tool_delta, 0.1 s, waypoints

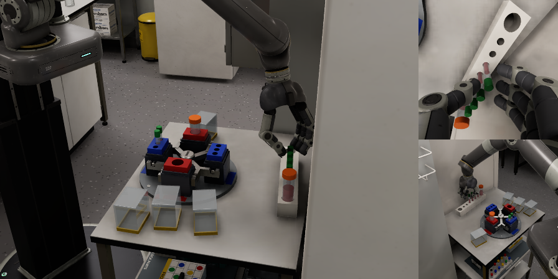R 191 682 1150, 18 96 -22, 95 -11 30, 25, tips 0 -25 176, 30 23 178, 0 23 178, -30 22 178. Base. Camera 1637, -1 50 87, 100 2 0

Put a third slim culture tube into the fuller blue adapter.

R500500500500500501493t500504500i500496500m500495500r500496500 B501500500
